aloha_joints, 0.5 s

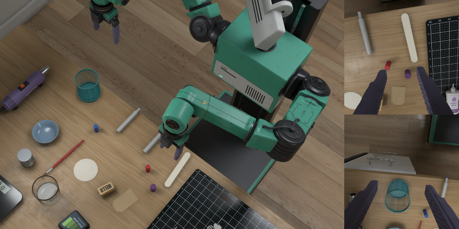R joints 33 132 -15 111 131 -98 6, 293 -439 242, 0 0 -100, 0 100 0, 74. L joints 111 12 -88 88 108 -95 74, 458 -40 170, 4 -2 -100, 5 100 -2, 47. Torso joints 603. Camera 964 283 1571, -38 -25 -89, -62 78 5
[1.939, 0.212, -1.544, 1.538, 1.892, -1.650, 1.296, 0.58, 0.577, 2.300, -0.264, 1.936, 2.290, -1.712, 0.106, 0.93, 0.603]

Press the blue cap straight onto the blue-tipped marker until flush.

[1.869, 0.183, -1.566, 1.668, 1.657, -1.407, 1.173, 0.50, 0.538, 2.256, -0.280, 2.003, 2.241, -1.612, 0.168, 0.50, 0.603]
